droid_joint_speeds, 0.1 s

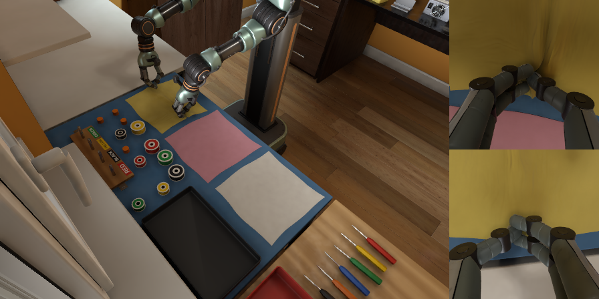R joints 14 -9 65 7 -71 -2, 519 -106 18, 15 26 -95, 99 0 15, 0, tips 0 -11 141, 12 -8 142, -12 -8 142. L joints 16 -9 64 6 -71 -1, 526 99 20, 15 -26 -95, -99 0 -15, 0, tips 0 12 146, 12 2 145, -12 0 146. Torso joints 815. Base. Camera 1011 806 837, -46 -44 -77, -73 68 5

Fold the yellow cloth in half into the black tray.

[0.00, 0.00, -0.01, 0.00, 0.00, 0.00, 1.00, 0.000, -0.109, 0.070, 0.000, 0.110, 0.065, 0.000, 0.107, 0.061, 0.01, 0.00, -0.01, 0.00, 0.00, 0.00, 1.00, 0.000, 0.000, 0.000, 0.000, 0.000, 0.000, 0.000, 0.000, 0.000, 0.000, 0.000, 0.000, 0.00]
